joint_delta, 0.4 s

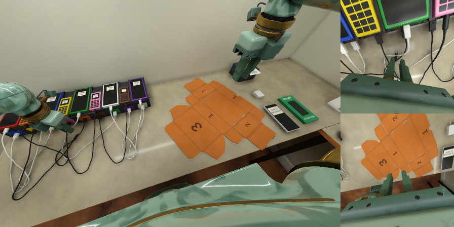R joints 140 70 -110 121 150 -120 91, 408 -326 1032, 0 0 -100, 0 -100 0, 25. L joints 100 61 -103 100 112 -89 40, 503 342 827, 1 -1 -100, -45 -90 1, 14. Torso joints 246. Base. Camera 175 -20 1268, 54 -16 -83, -28 -96 0

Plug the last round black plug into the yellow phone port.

L496499500499496503497500 B500500500
